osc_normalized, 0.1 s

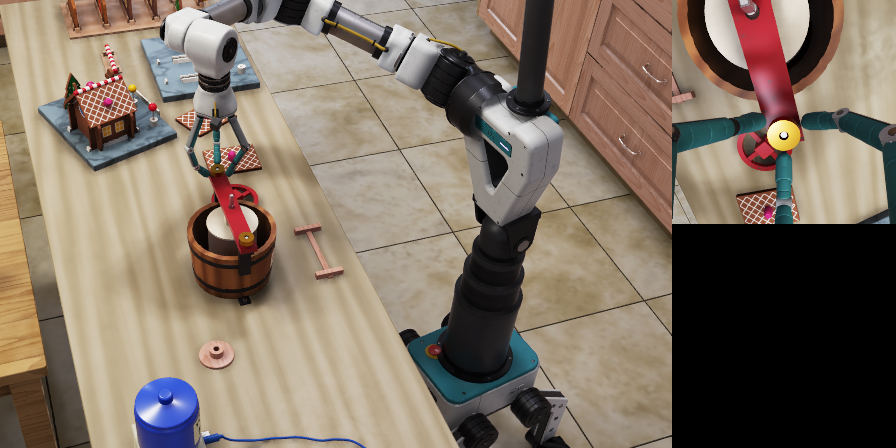R 589 -257 197, 0 0 -100, 59 -81 0, 36, tips 0 -25 199, 21 12 200, -21 12 200. Base. Camera 1202 1118 1435, -41 -61 -68, -86 50 6

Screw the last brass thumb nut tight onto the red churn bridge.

[0.000, 0.000, 0.000, -0.001, 0.001, 0.315, 0.59, 0.000, 0.000, 0.000, 0.000, 0.000, 0.000, 0.000, 0.000, 0.000, 0.000, 0.000, 0.000]
